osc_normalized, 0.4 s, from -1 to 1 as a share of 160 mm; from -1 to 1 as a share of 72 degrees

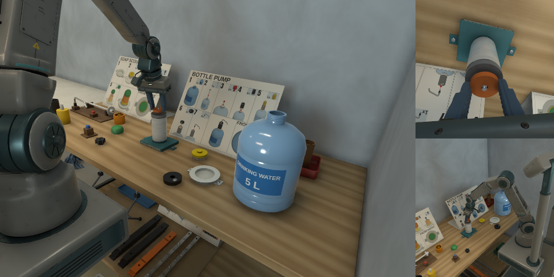R 542 149 154, 26 7 -96, -30 96 -1, 38. Base. Camera -71 -474 429, 76 49 -42, 56 -83 5

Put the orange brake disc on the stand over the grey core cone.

[0.001, 0.002, -0.045, 0.000, 0.000, 0.000, 0.49, 0.000, 0.000, 0.000]
